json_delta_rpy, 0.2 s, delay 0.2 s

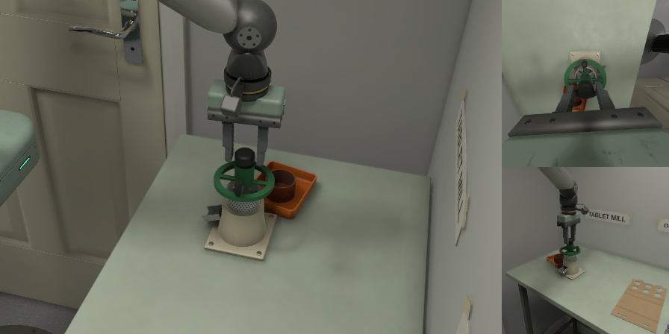R 574 81 173, 0 0 -100, -100 -8 0, 40. Camera 770 -739 806, -17 77 -62, 97 25 4

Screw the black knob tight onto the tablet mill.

{"arm": {"position": {"x": -0.2, "y": -0.1, "z": -0.8}, "rotation": {"roll": -0.3, "pitch": 0.4, "yaw": 23.5}}}
